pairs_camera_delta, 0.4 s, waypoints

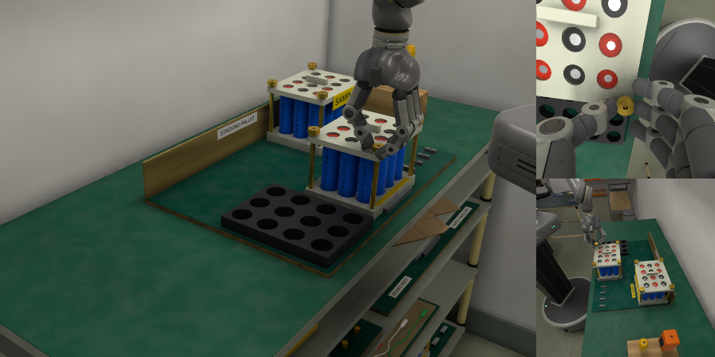R 203 -69 1130, -2 89 45, 86 25 -44, 19, tips 0 -22 176, 30 16 177, 0 20 178, -30 16 177. Base. Camera 623, 2 -89 -45

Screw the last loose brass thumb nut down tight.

position x=+0 y=+0 z=-1 rotation rx=-0.8 ry=+33.3 rz=+16.7 grip=+1 thumb thumb_x=+0 thumb_y=-1 thumb_z=+0 index index_x=+0 index_y=+1 index_z=+0 middle middle_x=+0 middle_y=+2 middle_z=+0 ring ring_x=+0 ring_y=+1 ring_z=+0 | base forward=+0 left=+0 turn_left=+0.0
